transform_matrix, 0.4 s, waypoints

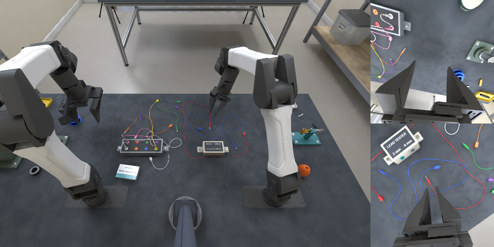R 378 -114 53, -37 29 -89, 44 89 11, 19. L 298 361 114, 0 -5 -100, -4 100 -5, 75. Head 0 54. Camera -87 0 635, 58 0 -81, 0 -100 0
right matrix: -0.821 0.438 -0.365 0.378 0.348 0.893 0.286 -0.114 0.452 0.108 -0.886 0.053; gripper: 0.019
left matrix: -0.999 -0.040 -0.001 0.298 -0.040 0.998 -0.048 0.361 0.002 -0.048 -0.999 0.114; gripper: 0.075
head: 0.001 0.951

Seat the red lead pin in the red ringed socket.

right matrix: -0.805 0.457 -0.379 0.378 0.366 0.884 0.290 -0.114 0.467 0.095 -0.879 0.048
left matrix: -0.999 -0.039 0.000 0.298 -0.039 0.998 -0.048 0.360 0.002 -0.048 -0.999 0.114
head: 0.002 0.951
